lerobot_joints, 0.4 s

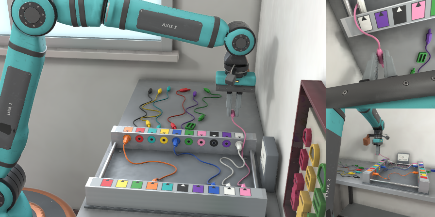R joints -6 14 89 0 77 -85, 792 77 106, 0 0 -100, -100 -1 0, 12. Camera 712 -1121 651, -10 91 -41, 99 11 0
{"j1.pos": -6.0, "j2.pos": 13.8, "j3.pos": 88.6, "j4.pos": 0.2, "j5.pos": 77.2, "j6.pos": -84.7, "grip.pos": 11}

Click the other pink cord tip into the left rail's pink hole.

{"j1.pos": 1.8, "j2.pos": 7.4, "j3.pos": 96.9, "j4.pos": 0.0, "j5.pos": 75.5, "j6.pos": -92.3, "grip.pos": 0}
